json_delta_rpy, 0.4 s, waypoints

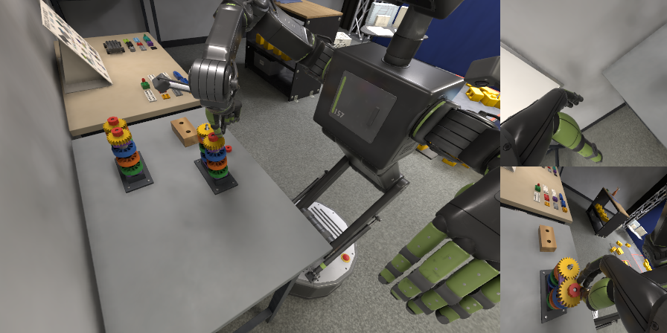R 452 -140 181, 0 -1 -100, -63 -78 1, 3, tips 11 42 120, 24 60 125, 6 61 124, -10 41 60, -22 40 54. L 416 326 309, 0 0 -100, -100 0 0, 96, tips 15 12 123, 21 -106 124, 4 -106 125, -13 -107 122, -28 -104 102. Base. Camera 669 310 565, -42 -57 -71, -84 53 7

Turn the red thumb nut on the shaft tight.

{"right": {"position": {"x": 4.1, "y": 0.7, "z": -1.2}, "rotation": {"roll": 0.7, "pitch": -0.2, "yaw": 46.1}, "grip": 0.38, "thumb": {"thumb_x": 6.6, "thumb_y": -25.0, "thumb_z": 4.3}, "index": {"index_x": -0.3, "index_y": 8.3, "index_z": 0.5}, "middle": {"middle_x": 0.1, "middle_y": 7.5, "middle_z": 0.7}, "ring": {"ring_x": 0.0, "ring_y": 0.0, "ring_z": 3.7}, "little": {"little_x": 0.7, "little_y": -0.4, "little_z": 5.6}}, "left": {"position": {"x": 1.8, "y": 0.4, "z": -0.8}}, "base": {"forward": -0.1, "left": -0.2, "turn_left": 0.0}}
